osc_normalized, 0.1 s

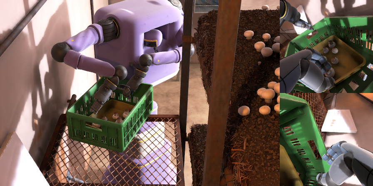R 276 -519 185, -46 -25 -85, 41 -91 4, 34, tips 17 15 105, 26 65 106, 7 65 106. L 220 -264 131, -20 0 -98, -29 96 6, 20, tips 17 -22 105, 26 -58 106, 7 -58 106. Camera 1552 -1401 1168, -64 58 -51, 68 73 -2

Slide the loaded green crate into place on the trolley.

[0.029, -0.064, 0.033, 0.017, 0.036, -0.013, 0.17, 0.000, 0.000, 0.000, 0.000, 0.000, 0.000, 0.000, 0.000, 0.000, -0.009, -0.022, 0.078, -0.016, -0.002, 0.011, 0.50, 0.000, 0.000, 0.000, 0.000, 0.000, 0.000, 0.000, 0.000, 0.000]
